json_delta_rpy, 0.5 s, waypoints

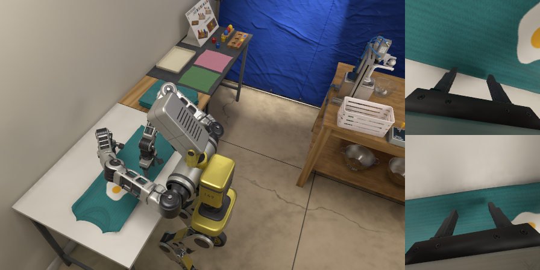R 326 -43 57, 0 0 -100, -7 100 0, 70. L 557 -7 55, 0 0 -100, -7 100 0, 69. Base. Camera -283 756 1385, 25 -64 -73, -91 -41 4

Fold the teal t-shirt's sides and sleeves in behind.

{"right": {"position": {"x": -11.7, "y": 18.0, "z": -20.7}, "rotation": {"roll": 0.0, "pitch": -0.1, "yaw": -4.4}}, "left": {"position": {"x": -1.8, "y": -18.9, "z": -18.5}, "rotation": {"roll": -0.1, "pitch": -0.3, "yaw": -4.6}}, "base": {"forward": -0.1, "left": 0.0, "turn_left": 0.0}}
